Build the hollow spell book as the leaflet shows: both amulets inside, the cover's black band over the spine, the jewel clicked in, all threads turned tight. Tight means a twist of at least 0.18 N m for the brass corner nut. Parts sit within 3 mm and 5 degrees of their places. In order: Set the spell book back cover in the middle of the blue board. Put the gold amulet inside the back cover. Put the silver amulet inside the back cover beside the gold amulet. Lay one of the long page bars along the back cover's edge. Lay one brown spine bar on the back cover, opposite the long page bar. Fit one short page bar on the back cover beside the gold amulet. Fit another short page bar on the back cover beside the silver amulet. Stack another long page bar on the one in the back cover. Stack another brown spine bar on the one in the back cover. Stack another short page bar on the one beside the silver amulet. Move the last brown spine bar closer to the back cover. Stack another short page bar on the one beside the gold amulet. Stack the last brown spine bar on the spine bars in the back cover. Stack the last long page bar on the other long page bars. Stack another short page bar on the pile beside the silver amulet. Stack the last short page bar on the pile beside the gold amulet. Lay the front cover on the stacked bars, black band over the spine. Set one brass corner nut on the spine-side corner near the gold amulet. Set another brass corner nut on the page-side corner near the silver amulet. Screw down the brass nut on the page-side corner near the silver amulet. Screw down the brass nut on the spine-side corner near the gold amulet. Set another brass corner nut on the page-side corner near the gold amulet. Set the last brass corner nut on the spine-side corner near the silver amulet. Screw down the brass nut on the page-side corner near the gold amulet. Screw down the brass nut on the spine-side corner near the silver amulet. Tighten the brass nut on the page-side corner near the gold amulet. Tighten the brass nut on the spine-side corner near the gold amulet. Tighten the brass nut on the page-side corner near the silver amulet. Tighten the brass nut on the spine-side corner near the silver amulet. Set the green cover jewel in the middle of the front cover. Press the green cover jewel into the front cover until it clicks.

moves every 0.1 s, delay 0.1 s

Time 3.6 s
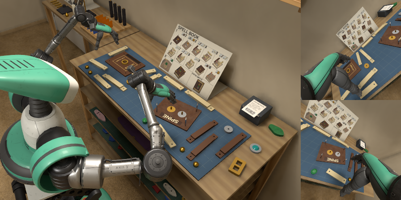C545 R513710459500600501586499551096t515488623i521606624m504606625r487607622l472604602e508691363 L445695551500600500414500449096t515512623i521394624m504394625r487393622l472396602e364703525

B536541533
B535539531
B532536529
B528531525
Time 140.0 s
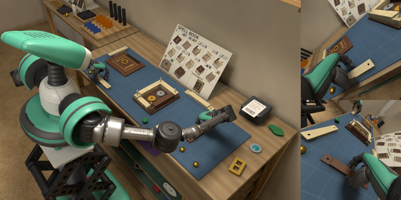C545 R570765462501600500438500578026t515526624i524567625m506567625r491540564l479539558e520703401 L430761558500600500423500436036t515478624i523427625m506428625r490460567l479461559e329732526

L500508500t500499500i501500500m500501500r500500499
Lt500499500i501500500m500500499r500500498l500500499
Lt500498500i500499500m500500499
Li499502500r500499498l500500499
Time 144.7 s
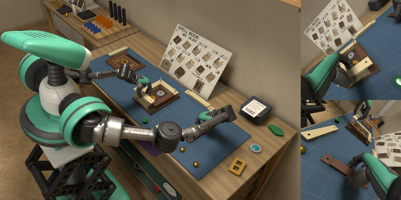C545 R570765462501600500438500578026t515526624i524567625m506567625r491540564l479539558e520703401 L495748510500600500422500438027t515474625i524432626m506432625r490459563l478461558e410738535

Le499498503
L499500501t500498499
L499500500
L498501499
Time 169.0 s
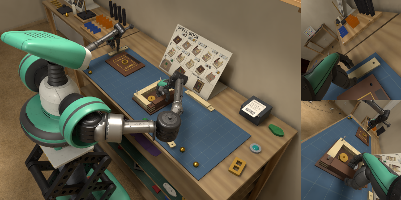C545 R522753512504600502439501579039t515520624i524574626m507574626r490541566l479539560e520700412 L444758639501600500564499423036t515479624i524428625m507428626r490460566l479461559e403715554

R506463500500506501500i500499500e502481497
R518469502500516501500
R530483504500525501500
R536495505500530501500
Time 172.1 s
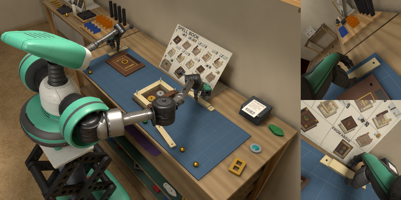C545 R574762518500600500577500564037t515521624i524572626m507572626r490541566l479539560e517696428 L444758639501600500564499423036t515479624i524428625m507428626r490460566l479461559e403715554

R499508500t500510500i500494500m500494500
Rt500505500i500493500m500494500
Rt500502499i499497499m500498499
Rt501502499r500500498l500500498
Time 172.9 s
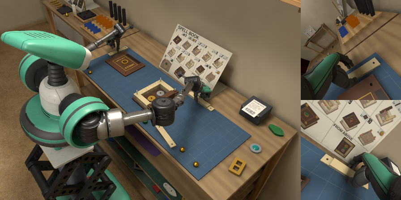C545 R574764518500600500577500564026t515526624i523566625m507567625r490541563l479539557e516697429 L444758639501600500564499423036t515479624i524428625m507428626r490460566l479461559e403715554

hold
R500493500i500497499m500498499r499500499l500501499 L500503501500500501500
R500483500 L500507502
R500466500 L501511501500500501500
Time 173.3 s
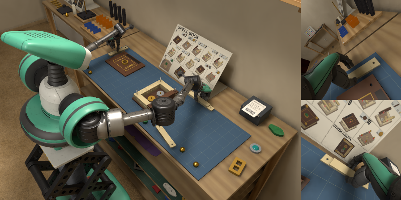C545 R574763518500600500577500564025t515526624i524566625m507567625r490541562l479539556e516697429 L444759639501600500564499423036t515479624i524428625m507428626r490460566l479461559e403715554

R498453500500499500500 L500513500t500497500i500503500m500504500
R486452503500491500500 L500511500t500495500i500505500m500506500
R470460507500482500500e504481485 L499508500t500495500i500505500m500506500
R458476510500474500500 Lt500495500i500505500m500506500
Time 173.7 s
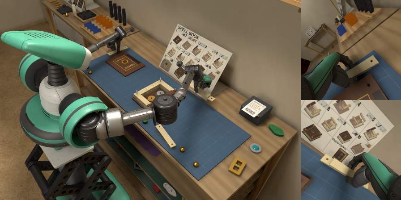C545 R570745519501600500571499571025t515526624i524566625m507566625r490541562l478540556e518690425 L444764639500600500564500423029t515476625i524431625m507432626r490460566l479461559e405715553

R450491512500469500500 Lt500501500i500505500m500501500
R447500513500467500500 Lt500497499i500501500m500502499
R447501513500466501500 Lt500495499m499503499r500500498l500500498
R446501513500466501500e499507503 Lt500493499i500501499r500500497
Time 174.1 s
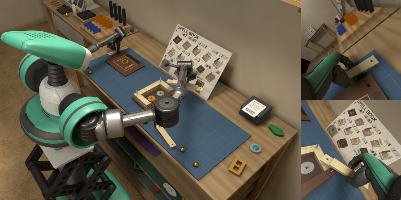C545 R549740525502600500533499594025t515526624i524566625m507566625r490541562l478540556e519688420 L444765639500600500564500423027t515475624i524434626m507433626r490460566l479461559e405715553

R446500513501466501500t500504499i500499500m500499500e498506508 Lt500494499m500503499l500500498
R446500513501466501500 Lt501495499r500500498l500500498
R446501513500466501500
R446501513500467501500
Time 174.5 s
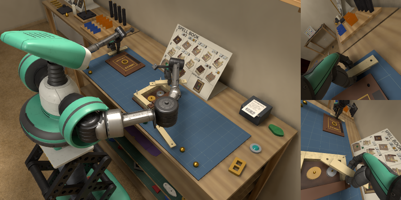C545 R526740530501600501484499599025t515527624i524566625m507566625r490541562l478540556e518691423 L444765639500600500564500423025t515474624i524434625m507434626r490460563l479461557e405715553

R449501512500469501500 L500500500
R456502510500473500500
R466503508500478500500
R480507505500487501500e494503512
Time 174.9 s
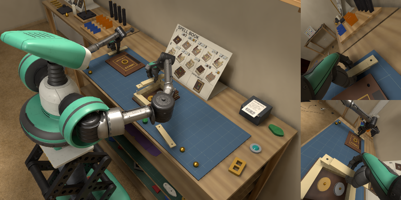C545 R508741535501600501447499585024t515527624i524566625m507566625r490541562l478540556e515695432 L444765639500600500564500423024t515473624i524434625m507434625r490460562l479461556e405715553

R492510502500495501500
R498507500
hold
hold
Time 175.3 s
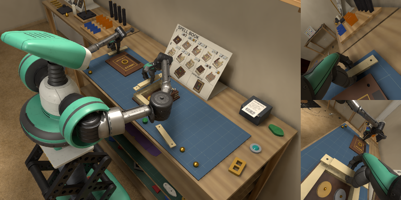C545 R502744536500600501437499578024t515527624i524566625m507566625r490541562l478540556e513697436 L444765639500600500564500423024t515473624i524434625m507434625r490460562l479461556e405715553

hold
hold
Lt499497500i499502500
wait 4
R500500500t500502500
R500500500500499499500
R500501500t500501500r500500501l501500501
R500502500
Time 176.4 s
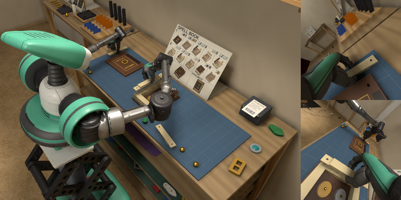C545 R502745536500600501437499578025t515527624i524566625m507566625r490541562l478540556e513697436 L444765639500600500564500423024t515473625i523434625m507434625r490460562l479461556e405715553

R500504500499500500500i500499500
R500503501
hold
R499500500r500500501
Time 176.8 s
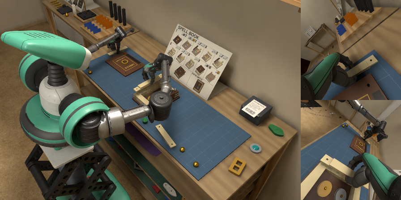C545 R502746536500600500437500577025t515526624i524566625m507566625r490541563l479540557e513697436 L444765639500600500564500423024t515473625i523434625m507434625r490460562l479461556e405715553

R499500499
R500501499l500499501
R501501499
R502501499
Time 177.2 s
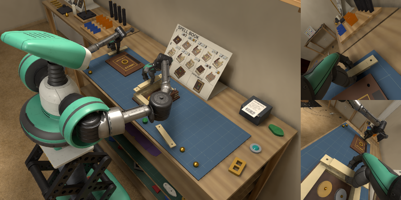C545 R502746536500600500437500577025t515526624i524566625m507566625r490541563l479540557e513697436 L444765639500600500564500423024t515473625i523434625m507434625r490460562l479461556e405715553

hold
R500500501
R500501501
R499502500
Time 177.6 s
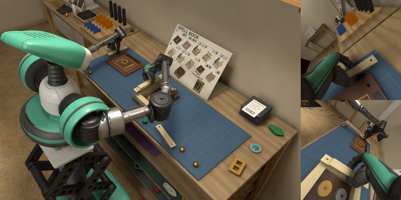C545 R503746536500600500437500577025t515526624i524566625m507566625r490541564l479539557e513698436 L444765639500600500564500423024t515473625i523435625m507434625r490460562l479461556e405715553

R499502500
hold
R500500500
hold
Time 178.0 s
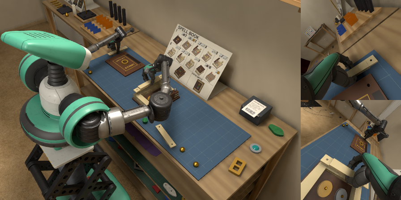C545 R502747536500600500437500577025t515526624i524566625m507566625r490541564l479539557e513698436 L444765639500600500564500423024t515473625i523435625m507434625r490460562l479461556e405715553

hold
hold
R500503499
R500507499
R500510500499500501500
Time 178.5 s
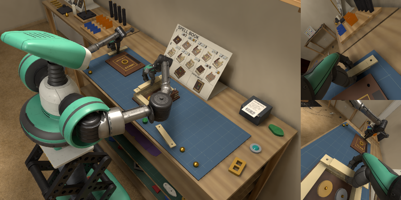C545 R502748536500600500437500577025t515526624i524566625m507566625r490541564l479539557e513698436 L444765639500600500564500423024t515473625i523435625m507434625r490460562l479461556e405715553

R500510500
R499509500
R499509500t500501500
R499507501i500499500m500499500
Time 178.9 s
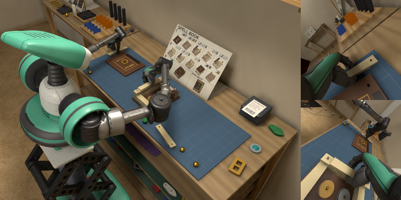C545 R502752536499600499437500577025t515526624i524566625m507566625r490541564l479539557e512701437 L444765639500600500564500423024t515473625i523435625m507434625r490460562l479461556e405715553

R499505501t500499500i500501500m500501500
Rt500499500i500502500m500502500
Rt500498500i500503500m500503500
Rt500498500i500503500m500503500
